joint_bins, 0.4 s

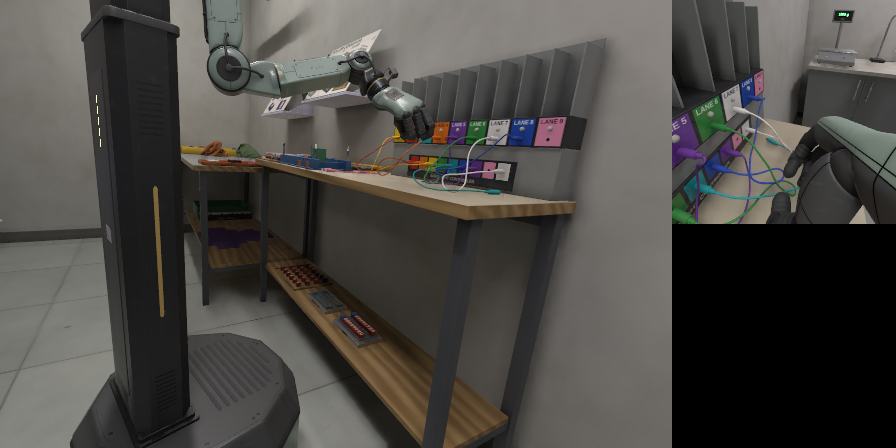R joints 27 -3 109 -32 -71 90, 495 -317 969, 51 -14 -85, -27 -96 -1, 10, tips 22 35 129, 23 77 130, 8 52 90, -13 48 80. Torso joints 792. Base. Camera -312 -827 934, 69 69 -23, 72 -69 7

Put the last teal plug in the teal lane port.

171 146 112 152 144 89 23 128 128 128 128 128 128 128 128 128 128 128 128 128 128 128 128
